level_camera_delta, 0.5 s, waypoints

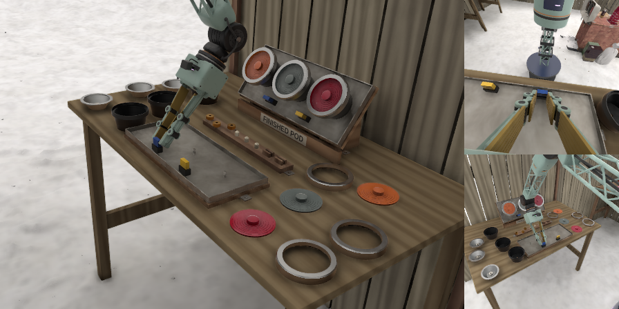R -165 623 1293, -50 79 -36, -59 0 81, 27. Base. Camera 679, 2 46 89, 100 -5 0

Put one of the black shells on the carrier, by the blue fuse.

R500500500500500499512 B500500500
